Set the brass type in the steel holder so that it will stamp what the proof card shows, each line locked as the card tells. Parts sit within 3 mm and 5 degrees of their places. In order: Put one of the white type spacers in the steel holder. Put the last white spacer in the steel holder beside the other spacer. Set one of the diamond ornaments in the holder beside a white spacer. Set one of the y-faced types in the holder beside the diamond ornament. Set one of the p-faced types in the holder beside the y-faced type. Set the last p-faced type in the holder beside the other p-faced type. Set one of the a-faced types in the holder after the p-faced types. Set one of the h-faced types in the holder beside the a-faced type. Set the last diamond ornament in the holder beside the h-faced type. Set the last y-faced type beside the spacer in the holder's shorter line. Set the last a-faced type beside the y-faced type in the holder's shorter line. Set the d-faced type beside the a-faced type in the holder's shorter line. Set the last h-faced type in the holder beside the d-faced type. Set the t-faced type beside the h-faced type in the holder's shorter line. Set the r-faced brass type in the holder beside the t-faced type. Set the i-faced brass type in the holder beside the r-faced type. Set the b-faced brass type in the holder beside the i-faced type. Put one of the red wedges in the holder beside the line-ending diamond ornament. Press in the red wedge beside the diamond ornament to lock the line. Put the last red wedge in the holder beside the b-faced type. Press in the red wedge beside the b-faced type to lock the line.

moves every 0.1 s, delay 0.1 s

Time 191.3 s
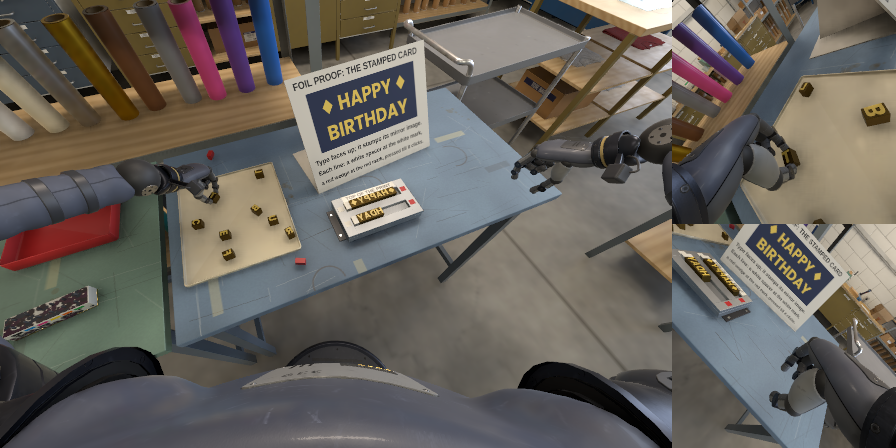C559 R613620354497600504438495578021t515522625i515572626m507543574r490540566l479539559e631581257 L411645363501600505477505403010t515473624i516438625m507456570r490460562l479461555e369562275

L502464500m500500497r500500497l500500498
L506467499
L518477498500497500500m500500497r500499497l500499498
L534488496500495500500
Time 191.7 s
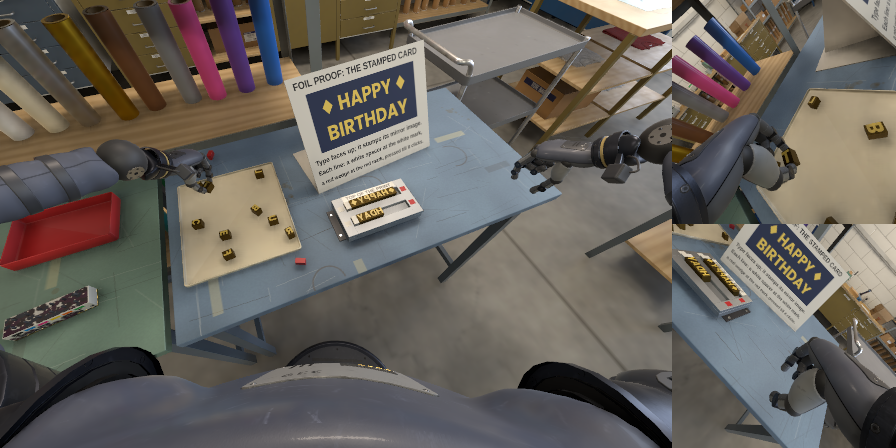C559 R613620354497600504438495578021t515522625i515572626m507543574r490540566l479539559e631581257 L413631364501600505477505403010t515472624i515438625m507456567r490460559l479461553e367559273

L550495494500493500500m500500497
L560499493499491500500e517509531
L566499492500490500500m500499498r499499499l500499499e524510539
L567500492500490500500e530514542
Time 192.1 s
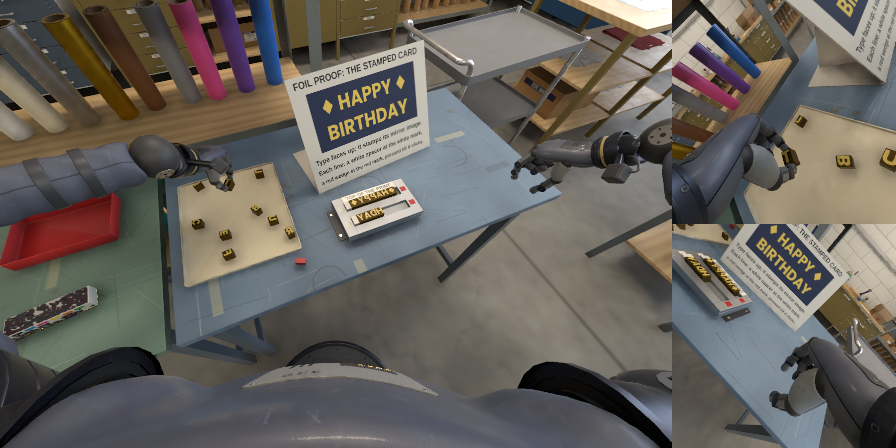C559 R613620354497600504438495578021t515522625i515572626m507543574r490540566l479539559e631581257 L435629361500600505489505401010t515472624i515438625m507456564r490459557l479460552e374563285

L566500492500490500500e537515544
L566500492500490500500r500498499l500499500e544514545
L566499492500491500500
L566500491500491500500
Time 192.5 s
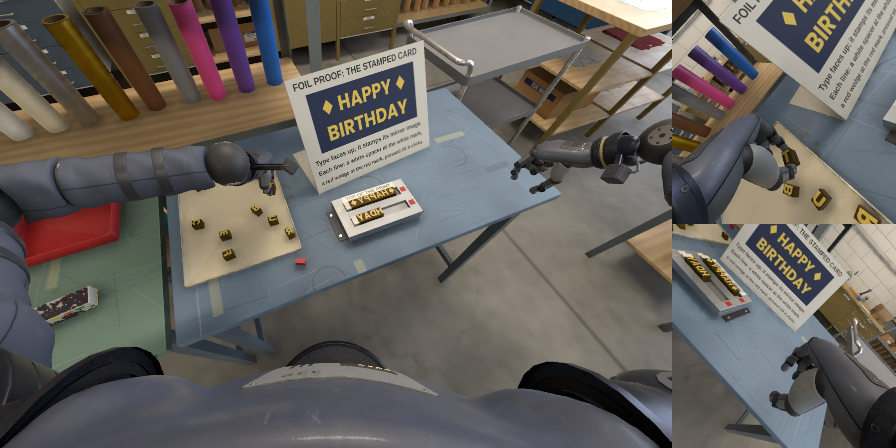C559 R613620354497600504438495578021t515522625i515572626m507543574r490540566l479539559e631581257 L464630357500600505503505400011t515472624i515438625m507455563r490457556l478458551e392569304

L566499492500490500500e563514536
L566500491500490500500e567511531
L566499492500490500500e570511524
L566500491500491500500e572512516
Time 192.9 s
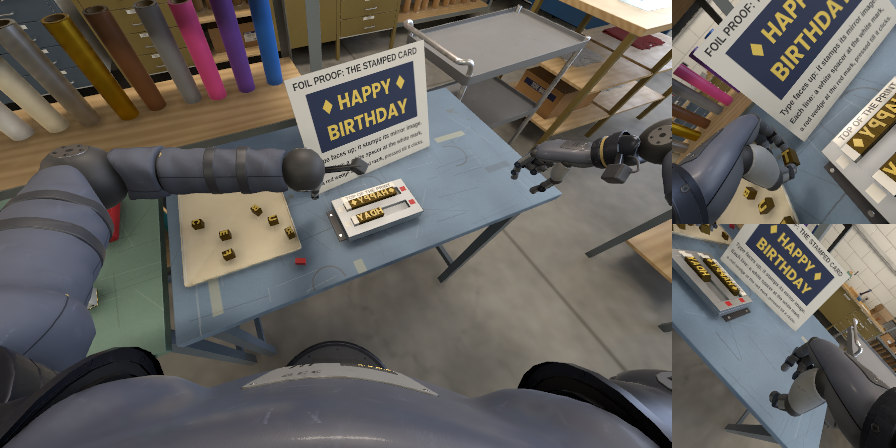C559 R613620354497600504438495578021t515522625i515572626m507543574r490540566l479539559e631581257 L492629354499600505518505402011t515472624i515438625m507455563r490457556l478458551e421575317

L566499491500491500500e574508510
L565500491500491500500e574507503
L559505492500491500500e568507496
L550509493500493500500e558507491
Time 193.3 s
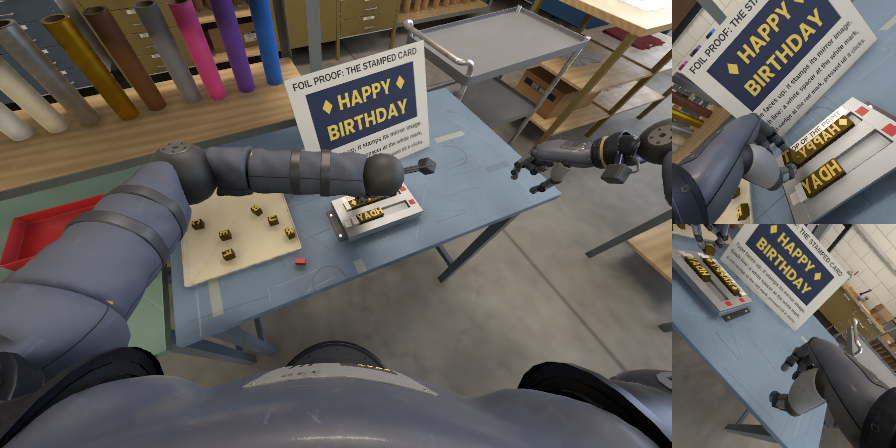C559 R613620354497600504438495578021t515522625i515572626m507543574r490540566l479539559e631581257 L520630351498600504531504405011t515472624i515438625m507455563r490457556l478458551e451578319

L533513496501495500500e539506491
L516515498
L505514499
L501510500
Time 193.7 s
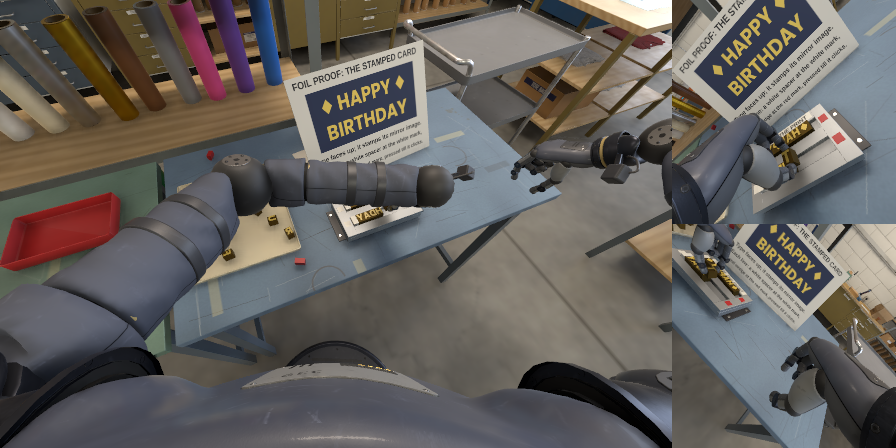C559 R613620354497600504438495578021t515522625i515572626m507543574r490540566l479539559e630581257 L532636350497600505538505408011t515472624i515438625m507455563r490457556l478458551e463581316

L500505500
hold
hold
L499500500
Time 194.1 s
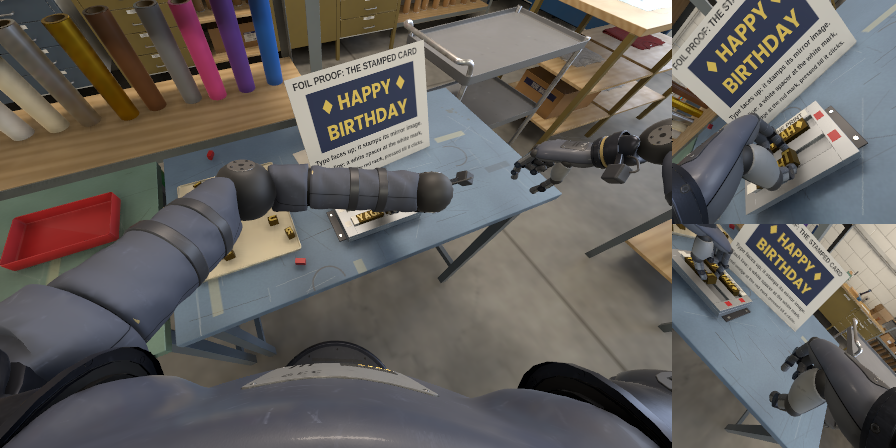C559 R613620354497600504438495578021t515522625i515572626m507543574r490540566l479539559e631581257 L532638349498600505537505407011t515472624i515438625m507455563r490457556l478458551e463582315

hold
hold
hold
L500500500500499500500
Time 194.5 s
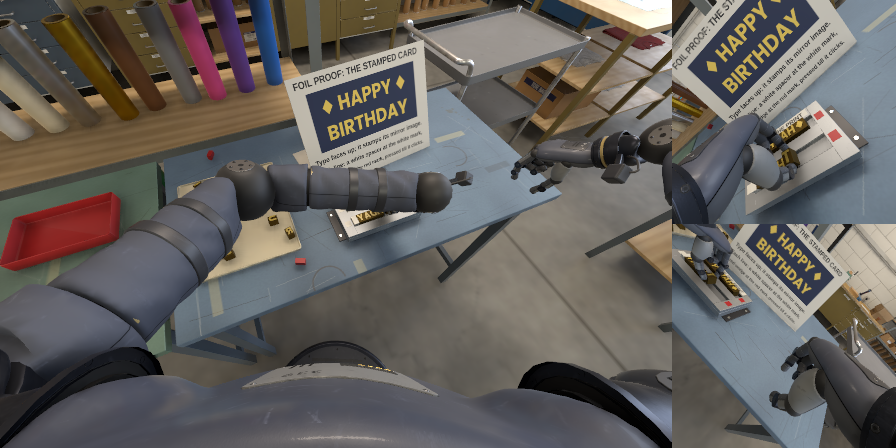C559 R613620354497600504438495578021t515522625i515572626m507543574r490540566l479539559e631581257 L532638349498600505537505407011t515472624i515438625m507455563r490457556l478458551e463582315

L500501500500498500500
L498502499
L497503498
L497504499
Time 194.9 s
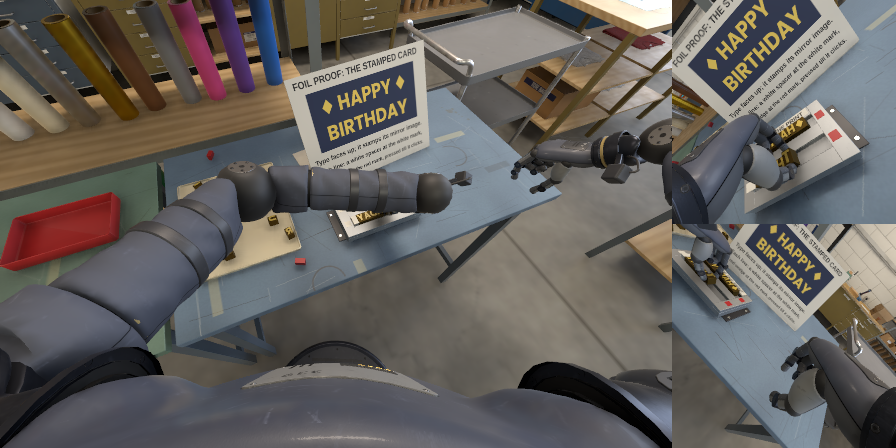C559 R613620354497600504438495578021t515522625i515572626m507543574r490540566l479539559e631581257 L532639349498600505539505408011t515472624i515438625m507455563r490457556l478458551e463583315

L498505499
L498504499
L498502499
L498501499
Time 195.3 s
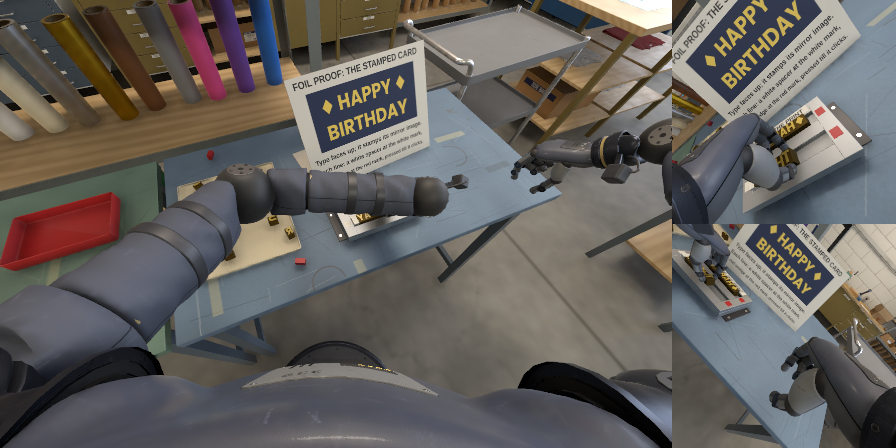C559 R613620354497600504438495578021t515522625i515572626m507543574r490540566l479539559e631581257 L531640349498600505539505408011t515472624i515438625m507455563r490457556l478458551e462584315

L499502499
hold
hold
hold
Lt501490498i501509498
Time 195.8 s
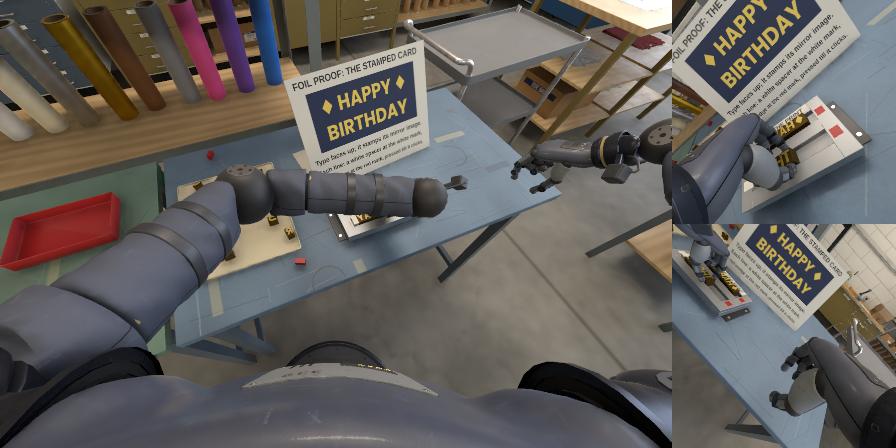C559 R613620354497600504438495578021t515522625i515572626m507543574r490540566l479539559e631581257 L531641349498600505539505408011t515472624i515438626m507455563r490457556l478458551e462584315

Lt499500500i500501500
Lt500502500i500499500
Lt500503500i500498500
Lt500504500i500497499
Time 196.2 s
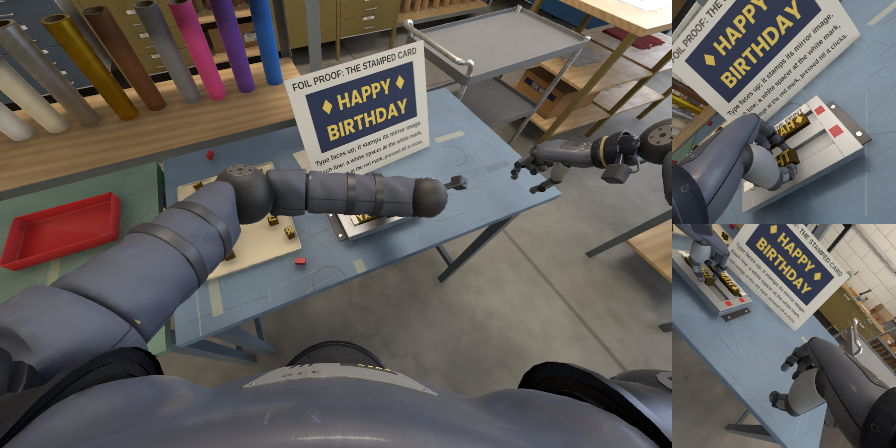C559 R613620354497600504438495578021t515522625i515572626m507543574r490540566l479539559e631581257 L531641349498600505539505408013t515474624i515435626m507455563r490457556l478458551e462584315

Lt500507500i500492499m500500502r500501502l500501501
Lt500508500m500500504r500504504l501502505
Lt500507500i500496500m500500506r500501505l500501503
Lt500506500m500500506r500501503l501501505
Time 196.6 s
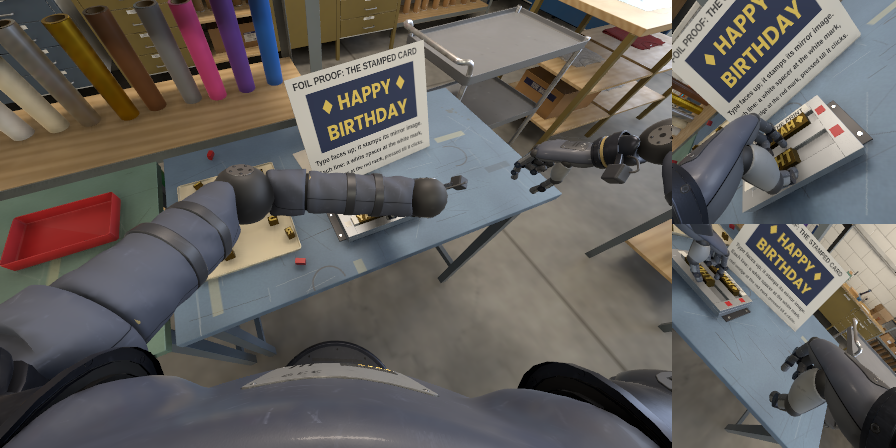C559 R613620354497600504438495578021t515522625i515572626m507543574r490540566l479539559e631581257 L531641349498600505539505408024t515480624i515428625m507455567r490460560l478460555e462584315

Lt500504501m499500506r500499504l501501504
L500495500m499501505
L500484500m500500502r500499503l500501502
L499476500t500497500m500500501r500500502
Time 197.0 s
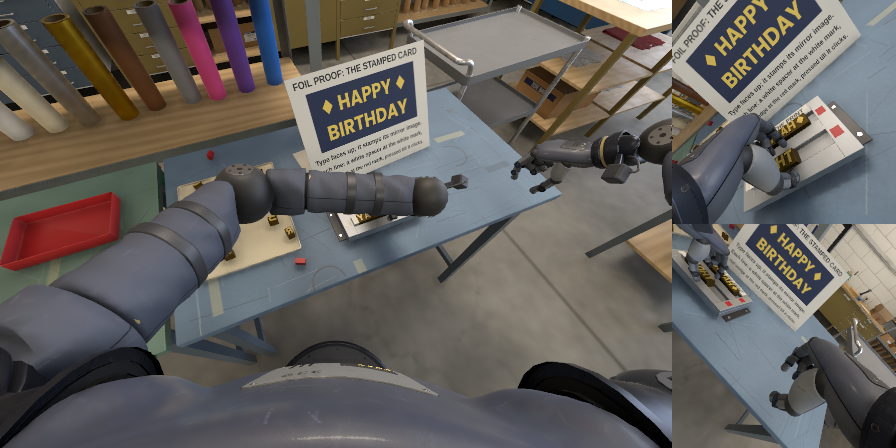C559 R613620354497600504438495578021t515522625i515572626m507543574r490540566l479539559e631581257 L531638349498600505539505408027t515484625i515428625m506456573r490459564l479461559e462583315

L497474501t500495500m500500501l500500501
L486479502t500495500r500501501e486489507
L471485504499501500500r500501501e470491509
L454490507e453494508
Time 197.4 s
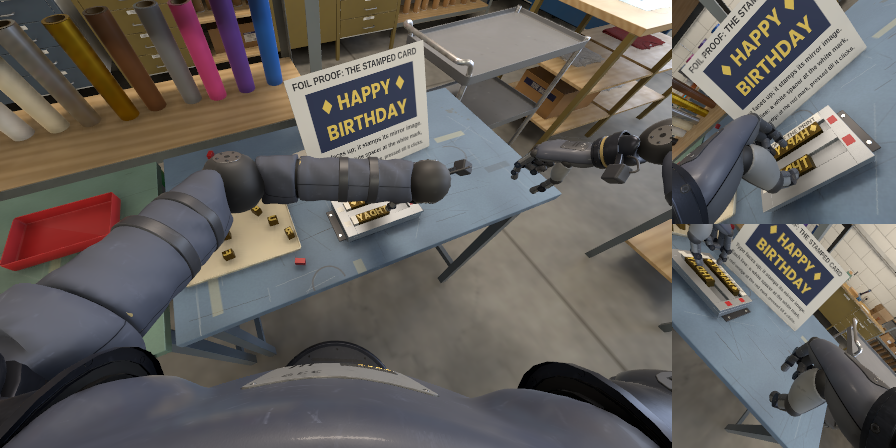C559 R613620354497600504438495578021t515522625i515572626m507543574r490540566l479539559e630581257 L525629350498600504538505408022t515479625i515428625m506456574r490459565l478461559e454579318

L441493509500502500500e440495505
L434493509500502500500e432494500
L432493509500502500500e432491495
L433493509500502500500e433489489
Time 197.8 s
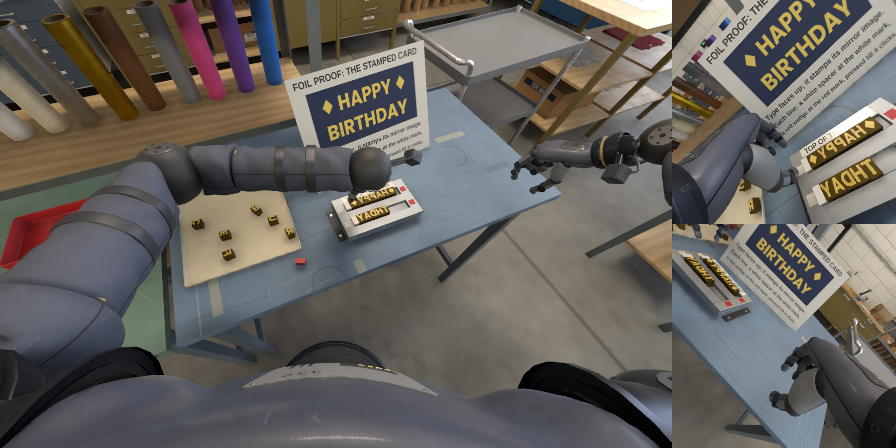C559 R613620354497600504438495578021t515522625i515572626m507543574r490540566l479539559e631581257 L498626353499600505536505407022t515479625i515428625m506456574r490460566l478461559e428576318

L433493509499502500500e434488483
L436493509499502500500e438489478
L441494508500502500500e447488476
L454495506
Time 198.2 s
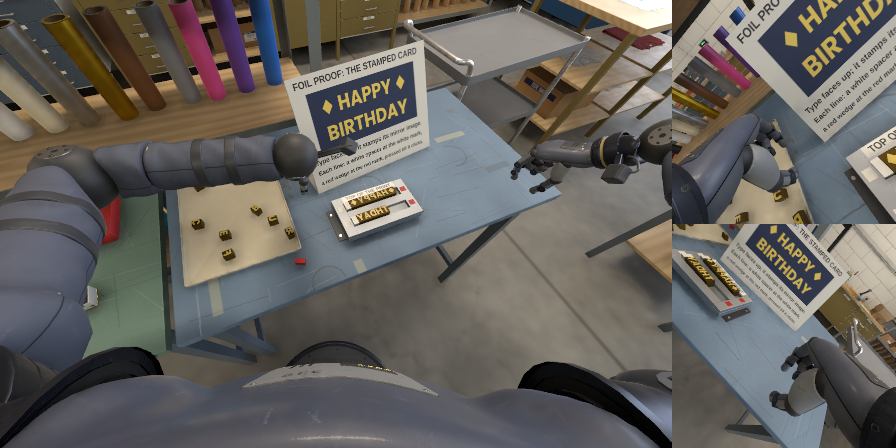C559 R613620354497600504438495578021t515522625i515572626m507543574r490540566l479539559e631581257 L471623357499600505533505406022t515479625i515428625m506456574r490460566l478461559e401571309

L473497503500501501500
L488499502
hold
hold
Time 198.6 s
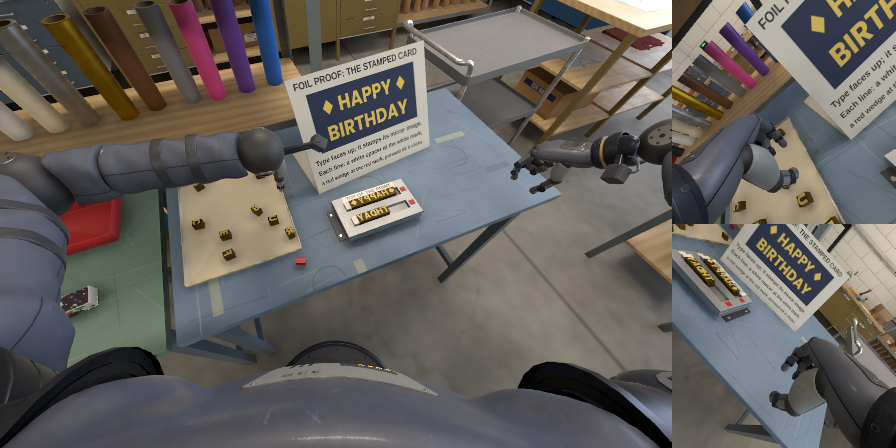C559 R613620354497600504438495578021t515522625i515572626m507543574r490540566l479539559e631581257 L463622358498600505532505405022t515479625i515428625m506456574r490460566l478461560e395569306

hold
hold
B500500495
B500500481
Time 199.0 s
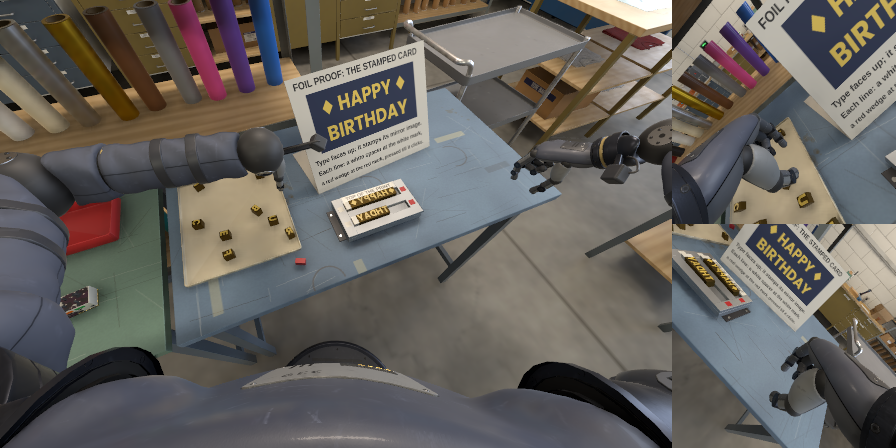C559 R613620354497600504438495578021t515522625i515572626m507543574r490540566l479539559e631581257 L463622358498600505532505405022t515479625i515428625m506456574r490460566l478461560e395569306

R501500499 B500500462
L503499499 B500500448
R503500499500501501500 L503499499 B500500443
R502500499 B500500446
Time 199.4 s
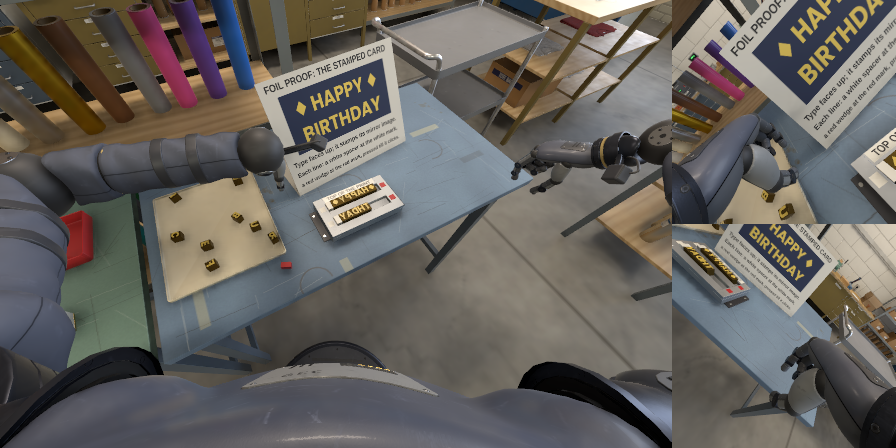C559 R613620354497600504438495578021t515522625i515572626m507543574r490540566l479539559e631581256 L463622358498600505532505405022t515479625i515428625m506456574r490460566l478461559e395570306

R500500499500500500500 B500500458
R498500500 B500500477
R497499501
R497499502 L497501500
